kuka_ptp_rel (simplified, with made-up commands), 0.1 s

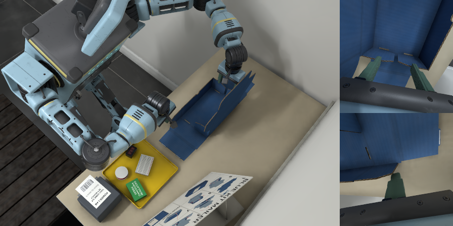R joints 107 12 -92 102 -103 73 -86, 424 67 36, 2 26 -96, -6 -96 -26, 0. L joints 128 54 -110 90 96 -79 -59, 546 360 82, 0 1 -100, -100 6 0, 70. Torso joints 387. Base. Camera 851 -546 1330, -29 43 -86, 80 60 3

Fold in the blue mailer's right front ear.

R: PTP_REL {A1 0.05, A2 -0.82, A3 0.36, A4 -3.33, A5 0.89, A6 -0.10, A7 -2.65}
L: PTP_REL {A1 -0.01, A2 0.08, A3 0.00, A4 0.00, A5 0.01, A6 0.03, A7 -0.07}
L: GRIP(71.7)
